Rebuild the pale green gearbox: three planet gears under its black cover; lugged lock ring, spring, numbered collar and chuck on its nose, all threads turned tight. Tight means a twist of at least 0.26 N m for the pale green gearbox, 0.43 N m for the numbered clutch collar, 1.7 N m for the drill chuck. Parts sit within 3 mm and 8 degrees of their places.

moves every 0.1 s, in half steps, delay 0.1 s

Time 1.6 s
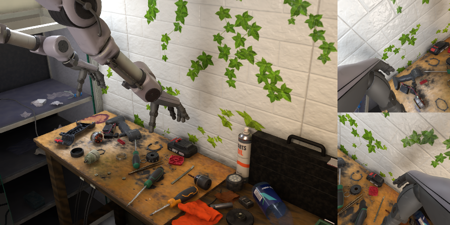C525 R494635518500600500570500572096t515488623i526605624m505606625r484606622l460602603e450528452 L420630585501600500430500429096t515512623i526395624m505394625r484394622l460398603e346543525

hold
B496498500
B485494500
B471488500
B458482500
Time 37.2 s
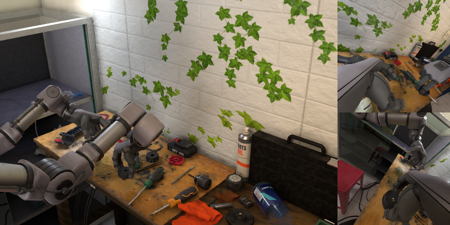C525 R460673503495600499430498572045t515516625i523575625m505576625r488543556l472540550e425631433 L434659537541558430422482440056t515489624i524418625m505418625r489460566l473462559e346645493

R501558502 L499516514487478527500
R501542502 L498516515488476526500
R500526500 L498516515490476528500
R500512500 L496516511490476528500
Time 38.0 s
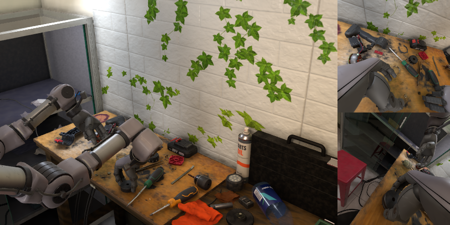C525 R461686504501600501428500570045t516516625i523575625m505576625r488543556l472540550e425632432 L433666543540563433463445425056t515489624i524418625m505418625r489460566l473462559e356640492

L492510507495474528500
L491508505498474528500
L490508504500472527500
L489506502501472528500
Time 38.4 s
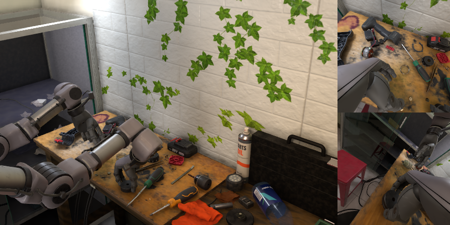C525 R461686504501600501428500570045t516515625i523575625m505575625r488543556l472540550e424632432 L431669545539569439491437423056t515489624i524418625m505418625r489460566l473462559e361637491

L489504502502472527500
L490504501504472526500
L487506498505472527500
L487502498505472527500
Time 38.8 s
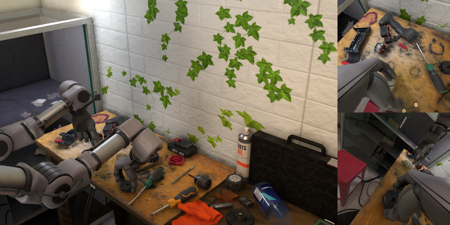C525 R461686504501600501428500570045t516516625i523575625m505575625r488543556l472540550e424632432 L428670546537577449521439423056t515489624i524418625m505418625r489460566l473462559e365635488

L489502499507474526500
L489502496507472526500
L489502496507472526500
Rt500527494 L490502498507474526500
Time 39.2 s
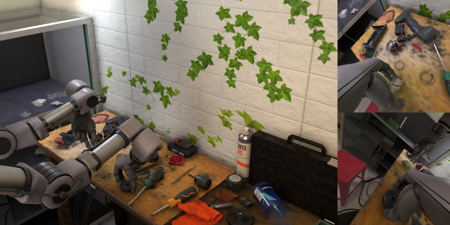C525 R461686504501600501428500570045t516516625i523575625m505575625r488543556l472540550e424632432 L426671546530586460548449428056t515489624i524418625m505418625r489460566l473462559e370631486

L489502499505474527500
L487502498507472526500
L487502498507472526500
L490504498505476524500
